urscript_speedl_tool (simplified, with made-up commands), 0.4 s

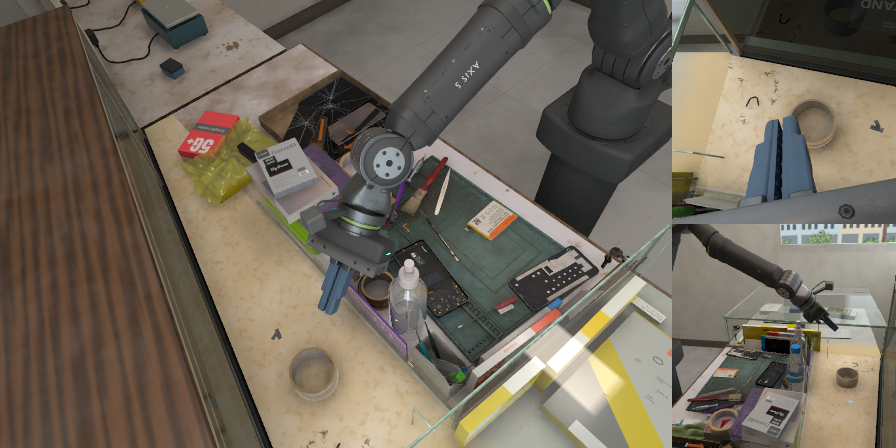R -77 618 311, -39 71 -59, -83 0 56, 2. Camera 1603, -9 80 59, 99 11 0

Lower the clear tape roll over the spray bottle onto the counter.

speedl(in_tool([-0.016, 0.016, 0.051, -0.04, 0.00, 0.05]), a=5)
rq_move(165)
